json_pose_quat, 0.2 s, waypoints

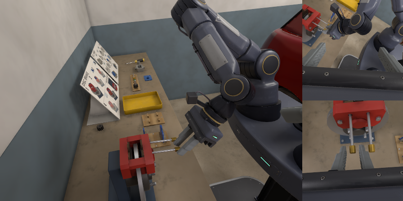R 441 1 1001, 64 -3 -76, -3 -100 1, 25. L 299 165 1259, 10 -77 -63, -92 -31 24, 110. Base. Camera 566 319 1400, -13 -82 -56, -98 20 -7
{"right": {"position": [0.441, 0.001, 1.001], "rotation": [0.009, 0.939, -0.014, 0.343], "gripper": 0.025}, "left": {"position": [0.299, 0.165, 1.259], "rotation": [0.333, 0.762, -0.482, 0.275], "gripper": 0.110}, "base": [0.000, 0.000, 0.000]}

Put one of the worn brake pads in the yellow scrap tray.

{"right": {"position": [0.441, 0.001, 1.015]}, "left": {"position": [0.300, 0.165, 1.259]}}
